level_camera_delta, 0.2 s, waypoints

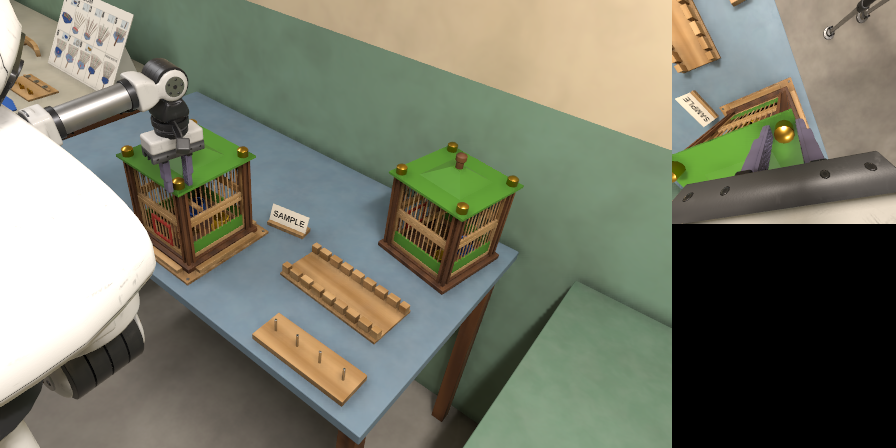R -284 642 909, -1 100 0, -75 -1 -66, 33. Base. Camera 889, 4 63 78, 100 -7 0

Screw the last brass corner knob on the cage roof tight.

R500501500500442500500
